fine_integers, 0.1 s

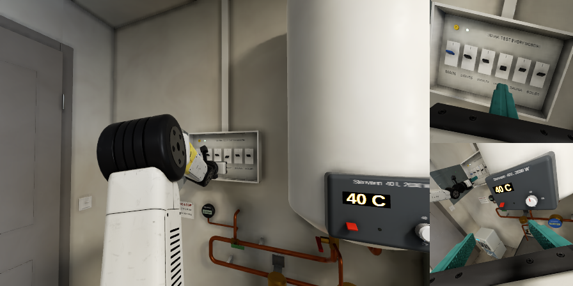R 293 -232 1334, 69 64 -32, 62 -76 -19, 110. L 755 342 1397, 100 8 3, 8 -100 0, 0. Camera -56 34 1477, 92 39 2, 39 -92 0
29261,-23250,133436,-21156,-5937,-13974,11000,75464,34166,139680,-21507,-882,-22116,0

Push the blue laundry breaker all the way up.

29322,-23241,133422,-21151,-5940,-13981,11000,78774,34413,139579,-21521,-885,-22105,21
